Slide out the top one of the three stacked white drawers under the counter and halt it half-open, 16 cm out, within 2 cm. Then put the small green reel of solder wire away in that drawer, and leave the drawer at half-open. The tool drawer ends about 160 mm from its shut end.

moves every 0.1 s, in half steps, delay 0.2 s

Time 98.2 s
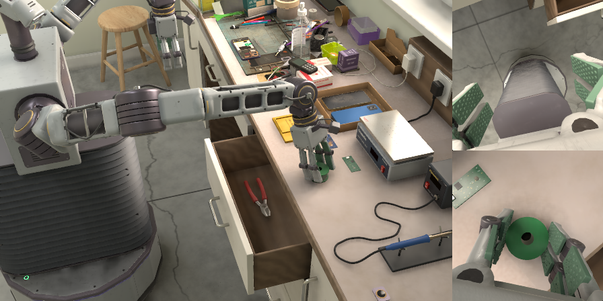C540 R553737514526594477435500424051e444668492 L450693594500600499525499403112e400652681

R463436489500516500500
R447458481500524500500
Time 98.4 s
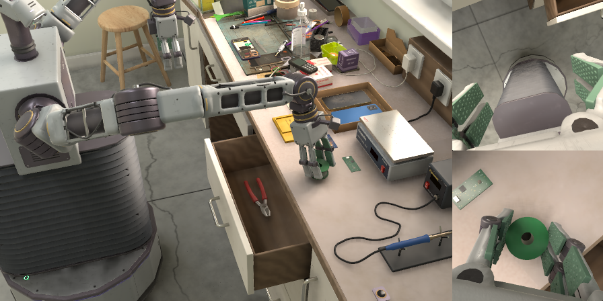C540 R553731514525594477433500425051e443665492 L450693594500600499525499403112e400652681

R431482474500530500500
R421492470500536500500e467492451
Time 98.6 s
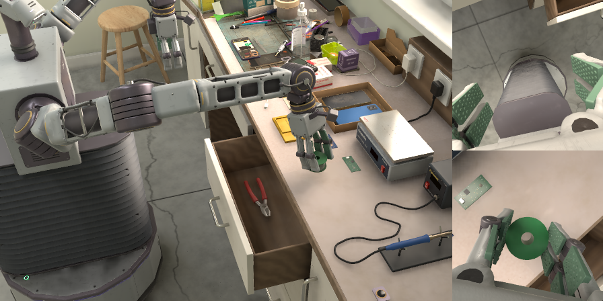C540 R550726513525594476430500428051e441663491 L450693594500600499525499403112e400652681

R414494468501538502500e467500446
R411494467501540502500e466500449
